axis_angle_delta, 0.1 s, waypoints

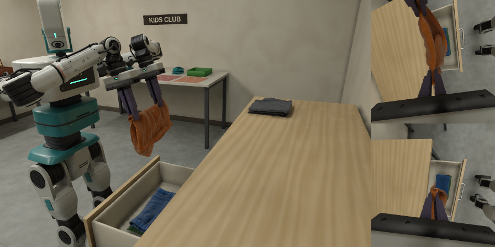R 509 -108 1117, 28 0 -96, -96 4 -28, 8. L 510 73 1117, 27 0 -96, -96 4 -27, 8. Base. Camera 1061 -846 1436, -39 84 -36, 91 41 -3

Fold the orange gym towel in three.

right position: -0.3 1.0 2.6; rotation: 0.06 0.99 -0.12 0.7; gripper: 0.6
left position: -0.3 0.9 2.6; rotation: -0.12 -0.99 0.00 2.6; gripper: 0.7
base: 0.0 0.0 0.0
